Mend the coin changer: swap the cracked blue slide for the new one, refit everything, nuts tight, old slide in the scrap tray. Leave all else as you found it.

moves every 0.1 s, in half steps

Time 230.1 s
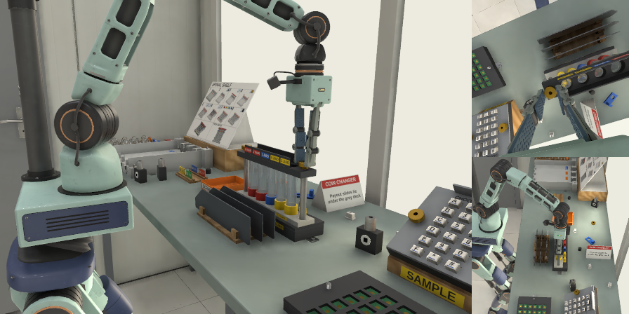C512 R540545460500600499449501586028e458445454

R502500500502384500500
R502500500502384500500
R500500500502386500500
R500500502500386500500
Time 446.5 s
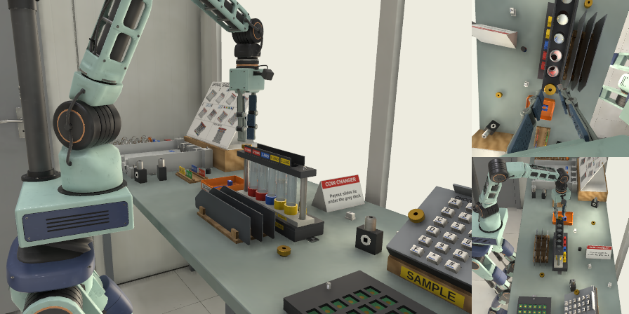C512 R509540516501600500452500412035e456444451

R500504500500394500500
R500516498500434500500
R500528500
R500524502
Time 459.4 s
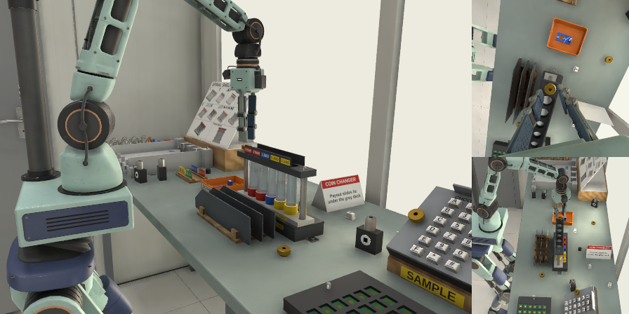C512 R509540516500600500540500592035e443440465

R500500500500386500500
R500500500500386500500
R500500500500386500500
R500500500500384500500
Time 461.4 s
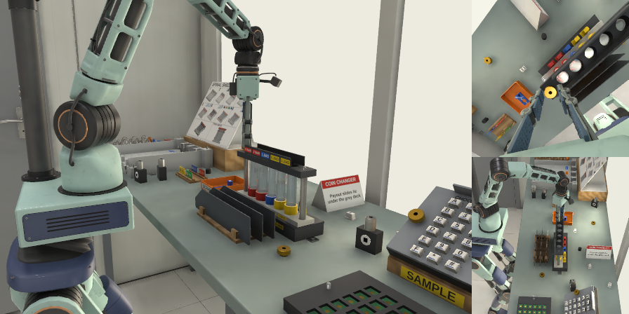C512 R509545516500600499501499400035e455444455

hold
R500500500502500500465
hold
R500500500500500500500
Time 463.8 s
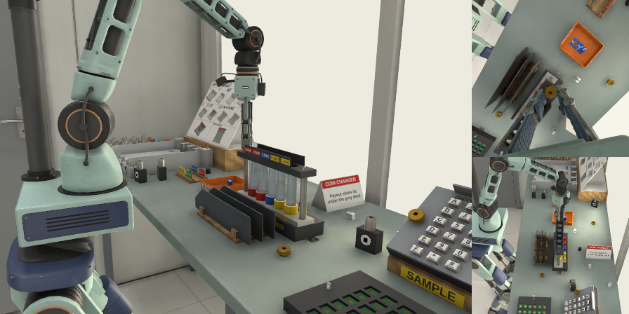C512 R509545516501600500526500597028e445440466

R500500500500614500500
R500500500500616500500
R500500500500616500500
R500500500500612500500
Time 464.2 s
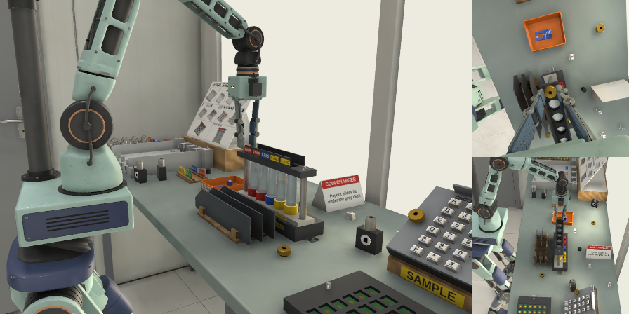C512 R509545516500600500591500542028e444440468

R500500498500612500500
R500500500500614500500
R500500500500618500500
R500500500500590500500
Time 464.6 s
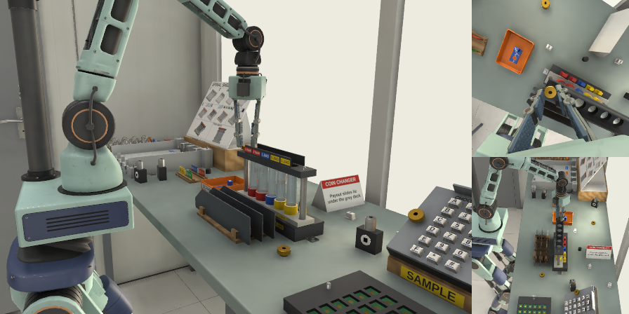C512 R508545516500600500592500462029e442440470

R500500500500544500500
R502500500500514500500
hold
hold
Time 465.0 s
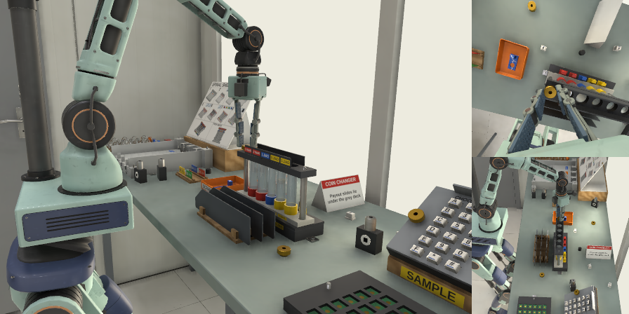C512 R508545516500600500588500452029e442440470

R500500500500502500510
R500500500500502500506
hold
hold
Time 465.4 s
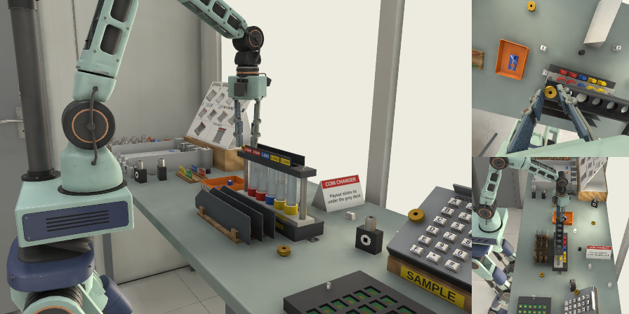C512 R508545516500600500587500451035e442440470

R502496500
R500486500
R500476500
R500470500
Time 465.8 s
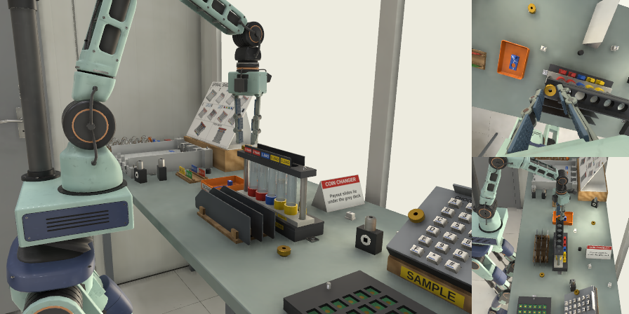C512 R509541516500600500587500451035e441440470

R502470496500494500500
R502470490500486500500
R505478476500466500500
R509490460500440500500
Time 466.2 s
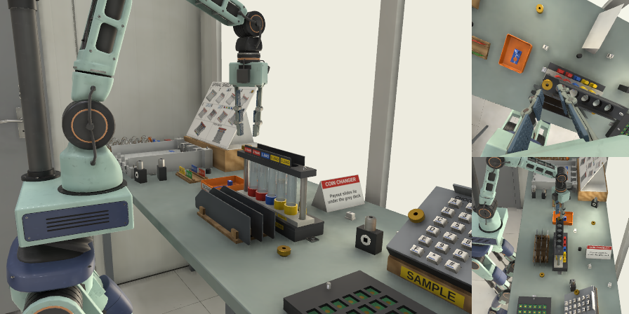C512 R509536512501600500595499470035e439439468

R512498446500418500500
R514500438500406500500
R516500432500398500500
R516500430498394500500
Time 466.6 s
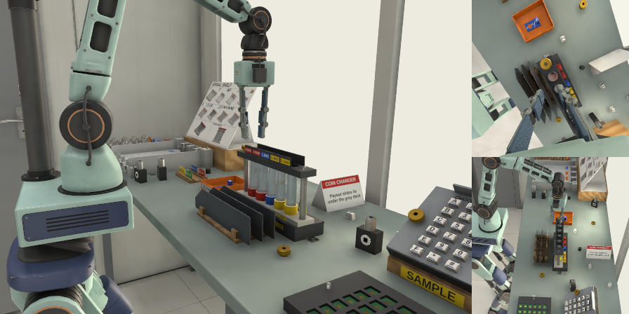C512 R513536498500600500591500540035e437438464

R516502430498394500500
R516500432500396500500
R516500430500394500500
R516500430498392500500
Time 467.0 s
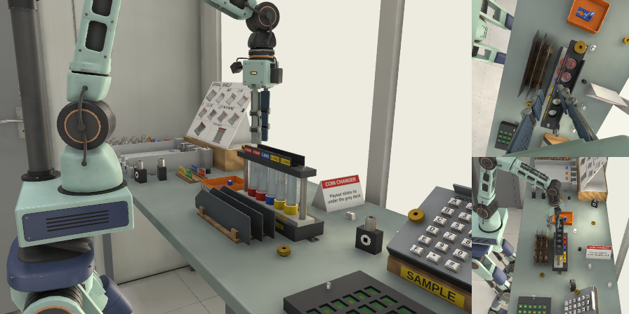C512 R516536483500600500535500594035e436438461

R514500436498400500500
R514500442500410500500
R511504452500426500500
R509512460498440500500
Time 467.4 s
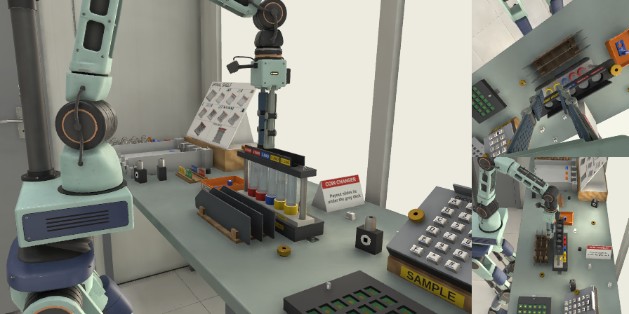C512 R519536471500600500473500596035e436438459

R507526464498444500500
R509542458500434500500e518506485
R511552450500426500500e525508481
R512556446500420500500e529508481
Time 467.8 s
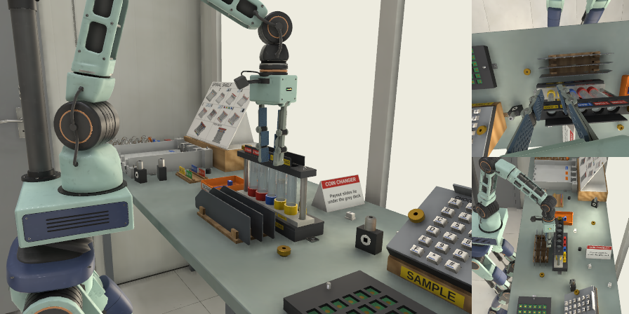C512 R521546461500600500429500570035e441439456

R512558446500416498500
R514558444500416498500
R512560446500418500500
R511562448500420500500
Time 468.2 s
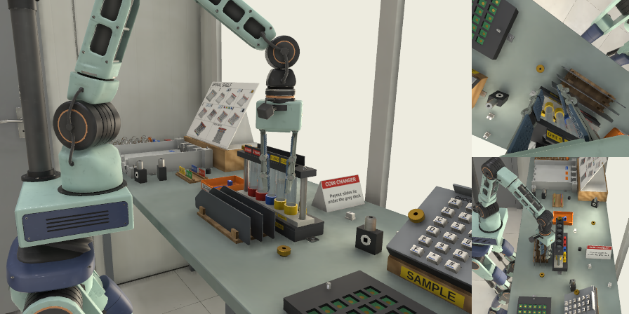C512 R523560449499600500401499514035e449442450

R511566452500424498500
R509574454498430498500
R509580460498438498500
R509580462500442498500
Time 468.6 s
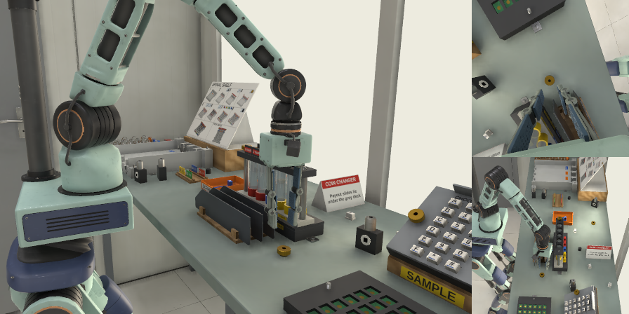C512 R526577439500600500407500463035e459447443

R507558472500458498500
R502526488500480500500
hold
hold
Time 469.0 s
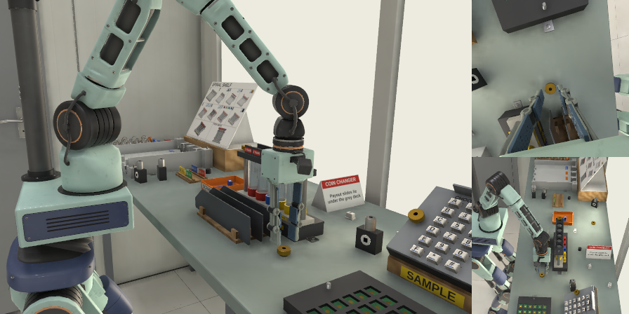C512 R526582437500600500413500450035e464451438

hold
R500500500500500498509
hold
hold
hold
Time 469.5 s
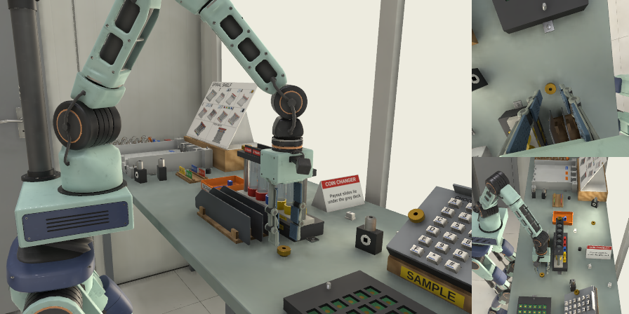C512 R526582437501600500413500450044e463450439

R500508500
R500520500
R500528500
R500524500
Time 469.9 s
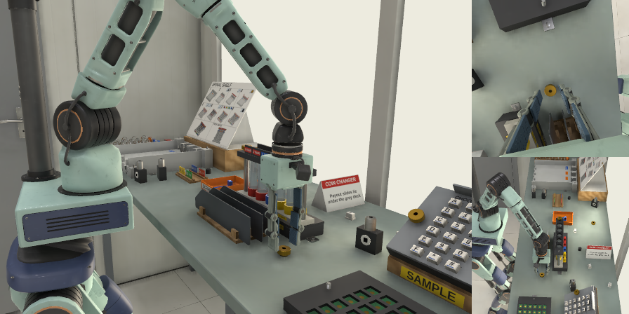C512 R526586436500600500413500450044e466452438

R498514500
R500504500
hold
hold
R500500500498500500460
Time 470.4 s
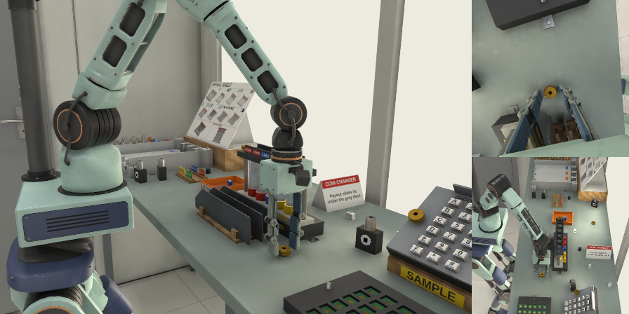C512 R526588436500600500413500450044e467453438

R500500500498500500460
R500500500500500500460
R500500500500500500466
hold
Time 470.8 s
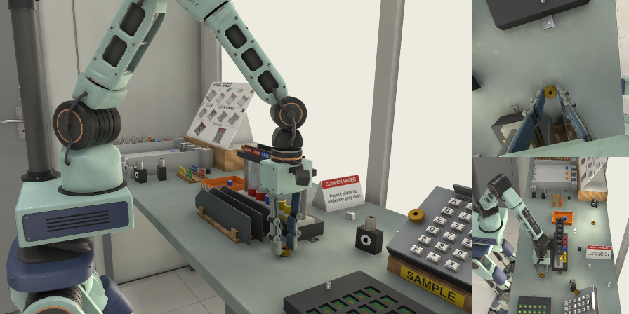C512 R526588436500600499413500450029e467453438

hold
R500492500
R500480500
R502456502
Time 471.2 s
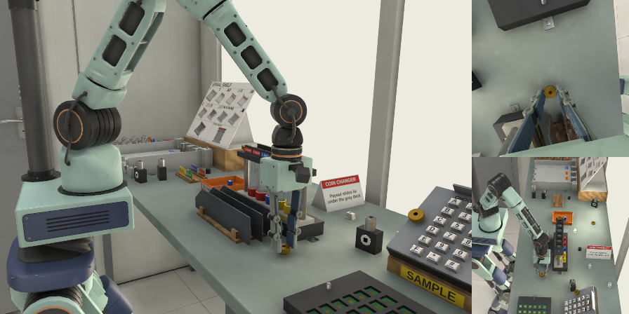C512 R526586437501600499413500450028e466452439

R506430508502496500500
R510412516502492500500
R511404520500490502500
R515400524500490502500
